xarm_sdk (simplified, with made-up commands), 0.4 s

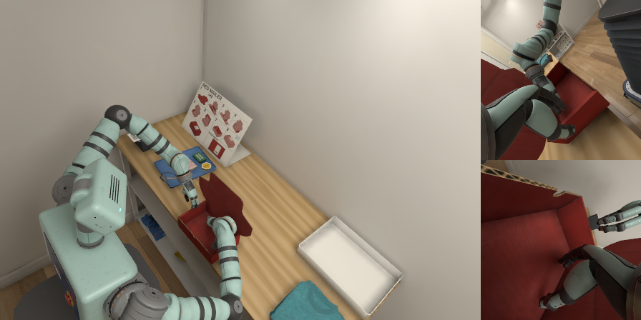R 518 -8 821, 38 0 -92, -8 100 -3, 66, tips 12 0 104, 18 78 106, 4 79 105. L 470 123 905, 2 -1 -100, -4 100 -1, 30, tips 12 -18 105, 18 -61 105, 3 -61 105. Base. Camera 3 -562 2012, 52 48 -70, 75 -65 11
right.set_servo_cartesian([517.7, -7.7, 821.3, -177.9, 22.2, -174.6])
right.set_gripper_position(699)
right.move_thumb(12.4, -0.3, 104.4)
right.move_index(17.6, 78.4, 105.6)
right.move_middle(3.7, 78.7, 105.4)
left.set_servo_cartesian([469.6, 123.1, 904.7, -179.7, 1.0, -177.9])
left.set_gripper_position(319)
left.move_thumb(12.1, -18.0, 104.6)
left.move_index(17.7, -60.8, 105.2)
left.move_middle(3.1, -60.8, 105.0)
base.move(0.0, 0.0, 0.0)

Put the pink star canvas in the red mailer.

right.set_servo_cartesian([547.5, -3.6, 820.2, -177.1, 26.6, -174.0])
right.set_gripper_position(703)
right.move_thumb(12.5, -0.1, 104.1)
right.move_index(17.6, 78.9, 105.7)
right.move_middle(3.7, 78.5, 105.0)
left.set_servo_cartesian([465.4, 145.1, 919.9, -180.2, 0.0, -177.9])
left.set_gripper_position(320)
left.move_thumb(12.3, -18.1, 104.6)
left.move_index(17.8, -60.7, 105.2)
left.move_middle(3.2, -60.5, 105.1)
